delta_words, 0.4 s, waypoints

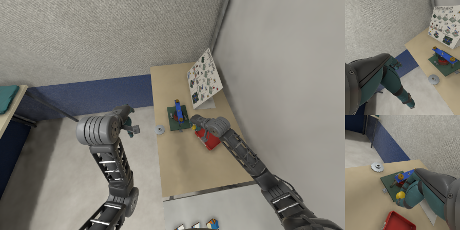R 135 684 265, 0 100 1, -62 -1 78, 11, tips 15 27 125, 17 60 126, 7 45 63, -10 43 55. L -182 469 203, 0 100 0, 15 0 -99, 96, tips 15 12 123, 21 -106 124, 4 -106 125, -13 -107 122. Base. Head -9 63. Camera 849, 0 89 46, 100 0 0

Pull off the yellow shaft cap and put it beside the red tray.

R right 39 down 75 near 64 ccw 1 close 11t503519495i502482493m500500500r500499500 L right 1 tipaway 0 B500500500 E500500
